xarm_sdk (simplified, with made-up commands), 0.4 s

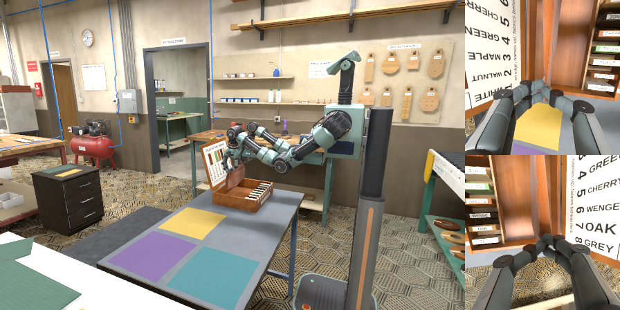R 634 -111 1010, 21 13 -97, 98 -1 21, 0, tips 0 -5 144, 12 7 147, -12 8 145. L 641 104 1010, 21 -11 -97, -98 1 -21, 0, tips 0 7 143, 12 -5 145, -12 -5 145. Base. Camera 17 1402 1458, 41 -88 -24, -91 -42 0
right.set_servo_cartesian([633.7, -110.9, 1009.6, 168.0, -7.5, 91.2])
right.set_gripper_position(0)
right.move_thumb(0.0, -5.0, 143.9)
right.move_index(11.5, 6.7, 146.9)
right.move_middle(-11.5, 7.6, 144.8)
left.set_servo_cartesian([641.0, 104.2, 1010.0, -167.9, -6.1, -91.7])
left.set_gripper_position(0)
left.move_thumb(0.0, 6.5, 143.2)
left.move_index(11.5, -5.4, 144.6)
left.move_middle(-11.5, -5.3, 145.3)
base.move(0.0, 0.0, 0.0)

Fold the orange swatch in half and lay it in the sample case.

right.set_servo_cartesian([632.4, -107.6, 1011.1, 167.9, -7.3, 91.2])
right.move_thumb(0.0, 4.1, 139.6)
right.move_index(11.5, -5.1, 141.8)
right.move_middle(-11.5, 3.0, 142.8)
left.set_servo_cartesian([639.6, 107.6, 1010.7, -167.8, -6.3, -91.8])
left.move_thumb(0.0, -0.7, 139.9)
left.move_index(11.5, -0.1, 142.3)
left.move_middle(-11.5, 2.2, 142.1)
base.move(-0.3, 0.1, 0.0)
